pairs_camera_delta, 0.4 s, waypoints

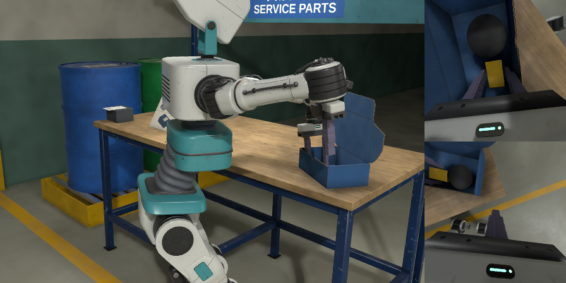R 369 29 1351, 16 94 31, 27 26 -93, 0. L 405 93 1655, 9 99 11, -98 11 -18, 55. Base. Camera 542, 1 -96 -26

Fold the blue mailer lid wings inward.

R: position x=+14 y=-23 z=+11 rotation rx=+0.0 ry=+0.6 rz=-0.3 grip=+3 | L: position x=+1 y=-44 z=-12 rotation rx=+0.0 ry=-0.5 rz=-0.1 | base forward=+0 left=+0 turn_left=+0.0
